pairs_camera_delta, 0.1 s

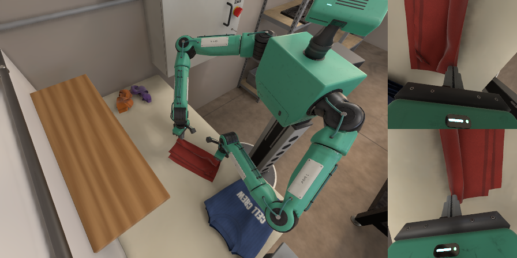R -72 49 1120, 0 61 80, -52 68 -52, 2. L 140 166 1050, -14 54 83, 52 -67 53, 2. Base. Camera 1776, 5 -58 -81

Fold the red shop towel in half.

R: position x=+9 y=-4 z=+22 rotation rx=+0.1 ry=-0.1 rz=+0.0 grip=-2 | L: position x=+9 y=-3 z=+21 rotation rx=+0.1 ry=+0.0 rz=+0.0 grip=-2 | base forward=+0 left=+0 turn_left=+0.0
